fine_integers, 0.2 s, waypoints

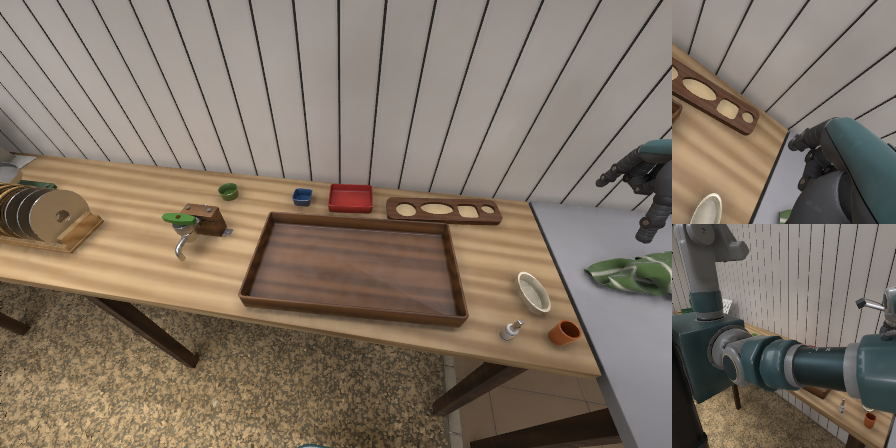R 503 -387 288, -1 1 -100, 100 0 -1, 72, tips 15 -12 123, 15 106 124, 6 44 75, -10 40 66, -21 39 60. Base. Head 9 47. Camera 141 -9 585, 66 11 -74, 15 -99 -2
50347,-38725,28845,-22097,-22154,-42,7189,1510,-1229,12299,1543,10551,12379,594,4369,7459,-975,4048,6631,-2108,3906,6001,0,0,0,1529,8284

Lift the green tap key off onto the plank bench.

49400,-37620,29572,-22182,-22254,-34,7146,1492,-1201,12307,1565,10563,12422,583,4284,7510,-978,4061,6622,-2062,3900,6013,409,4668,-113,1529,8284
